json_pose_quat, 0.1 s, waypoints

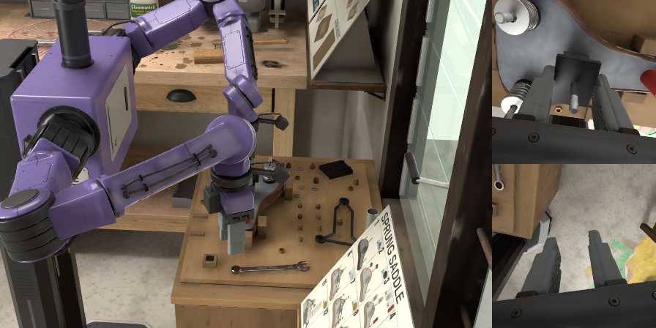R 410 -351 1038, 0 0 -100, 42 -91 0, 34. L 410 60 914, 5 1 -100, 0 -100 -1, 43. Base. Camera 495 -1299 1793, -5 85 -53, 100 7 1
{"right": {"position": [0.410, -0.351, 1.038], "rotation": [0.000, -0.977, -0.215, -0.002], "gripper": 0.034}, "left": {"position": [0.410, 0.060, 0.914], "rotation": [0.003, -1.000, 0.002, -0.026], "gripper": 0.043}, "base": [0.000, 0.000, 0.000]}

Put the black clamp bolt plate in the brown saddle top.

{"right": {"position": [0.409, -0.350, 1.037]}, "left": {"position": [0.412, 0.060, 0.910], "rotation": [0.002, -1.000, 0.002, 0.000], "gripper": 0.035}}
